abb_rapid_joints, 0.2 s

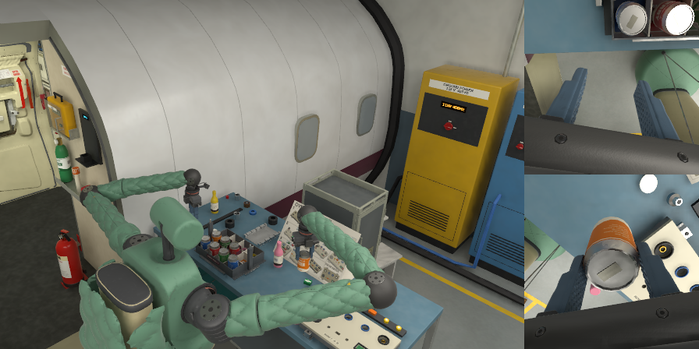R joints 114 47 -103 120 107 -87 10, 638 -156 254, -1 -1 -100, 87 -49 0, 51. L joints 91 88 -75 133 101 -102 31, 500 461 240, 0 0 -100, -25 -97 0, 50. Torso joints 662. Base. Camera -604 -1103 1447, 63 62 -46, 71 -70 3
T_ROB_R: MoveAbsJ [114.2,47.4,-102.5,120.4,106.6,-87.0,10.2], vmax, fine, tool0;
T_ROB_R: g_MoveTo 51.4;
T_ROB_L: MoveAbsJ [91.1,88.1,-74.8,132.5,100.9,-101.7,30.9], vmax, fine, tool0;
T_ROB_L: g_MoveTo 50.4;
Set_torso [661.7];
Set_base [0.0,0.0,0.0];

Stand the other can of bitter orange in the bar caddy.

T_ROB_R: MoveAbsJ [115.4,42.7,-100.9,118.8,109.3,-87.3,13.3], vmax, fine, tool0;
T_ROB_R: g_MoveTo 43.5;
